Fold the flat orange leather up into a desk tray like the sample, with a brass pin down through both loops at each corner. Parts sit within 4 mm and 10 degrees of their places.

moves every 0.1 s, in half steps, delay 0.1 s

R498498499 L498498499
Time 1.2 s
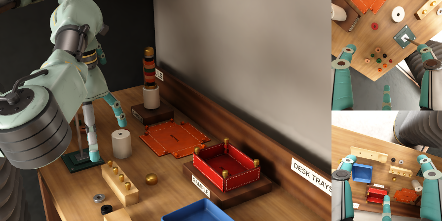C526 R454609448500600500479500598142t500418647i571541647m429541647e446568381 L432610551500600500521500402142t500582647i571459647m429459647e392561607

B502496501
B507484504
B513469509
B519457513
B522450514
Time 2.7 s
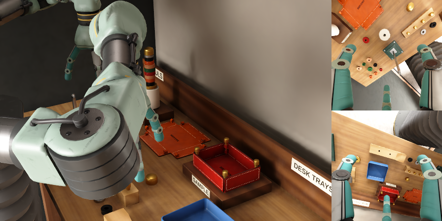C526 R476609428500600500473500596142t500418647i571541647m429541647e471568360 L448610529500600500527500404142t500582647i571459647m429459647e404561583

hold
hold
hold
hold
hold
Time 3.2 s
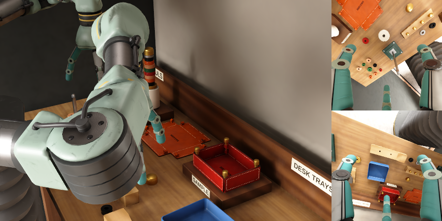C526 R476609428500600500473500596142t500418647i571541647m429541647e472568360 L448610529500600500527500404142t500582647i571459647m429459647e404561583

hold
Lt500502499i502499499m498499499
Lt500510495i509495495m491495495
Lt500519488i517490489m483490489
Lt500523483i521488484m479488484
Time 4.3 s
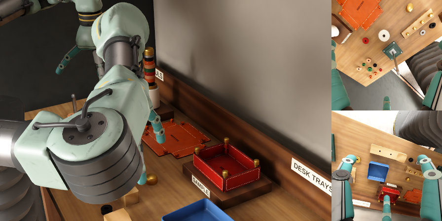C526 R476609428500600500473500596142t500419647i570541647m430541647e472568360 L448610529500600500527500404142t500609627i594446630m406446630e404561583

R491506518500494500500t500512500i490494500m510494500 L515500504502488501500t500488510i489507509m511507509
R487514536500490500500t500511500i491494500m509494500 L532502508506478502500t500489509i489507508m511507508
R482524555500484500500t500508499i491495499m509495499 L550504512509466502500t500499501i498501501m501501501
R476532575500480500500t500506500i491495500m509495500 L569514517512454502500t500494503i492504504m508504504
R470540592500474500500t500505500i491495500m509495500 L585526522513444503500t500499500i499500501m501501501
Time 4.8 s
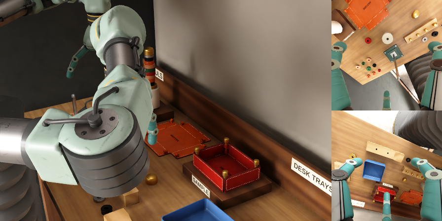C526 R473613436500600500465500594115t500434647i556532647m444532647e475571368 L456611531498600504544505410142t500598636i583452637m416452637e410560580

R467546605500470500500t500506500i490494500m510494500 L592544525514438501500t500495503i494504504m507504504
R465548611500468500500t500507500i490494500m510494500 L595562525517436501500t500494503i490506505m510506505
R463550614501468498500t500508500i490494500m510494500 L594574524517438498500t500491505i486508507m514508507
R462550615501468498500t500508500i490494500m510494500 L594580524518440497500t500500501i502499499m497498499
R462550615503466500500t500508500i490494500m510494500 L591582524519440495500t500502500i507496497
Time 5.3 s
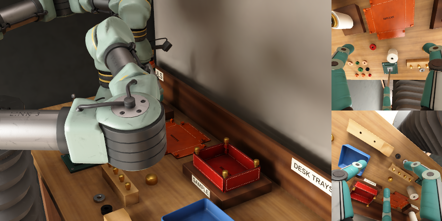C526 R466624460500600499444501583086t500444647i542524647m458524647e481577393 L477624537492599513580514441142t500589641i572459644m428459644e423566570

R462550615502466501500t500508500i490494500m510494500 L591582524519440495500t500504499
R463550614502466501500t500508500i489494500m511494500 L589582523521440493500
R463550614501468498500t500511500i489494500m511494500 L591580521519442492500
R465548611501468498500t500512500i489494500m511494500 L580578518519448492500
R465546605501470498500t500512500i489494500m511494500 L566576514516458493500
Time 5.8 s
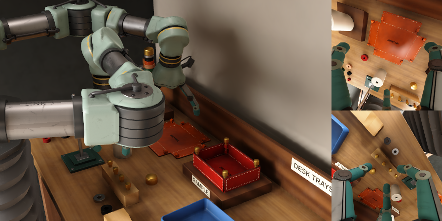C526 R459636485500600499425501566054t500458647i527516647m473516647e478583419 L496642543487597523597517484142t500593640i580454640m419454640e437577553

R470544589503474500500t500512500i493496500m507496500 L541570510512472494500
R476544568503480500500t500512500i495497500m505497500 L520562503
R485542542t500512500i496498500m504498500 L504550501502496497500
R491536518500494500500t500501499i497498499m503498499 L500536497
R496522505t500504498i492495497m508495497 L498522496
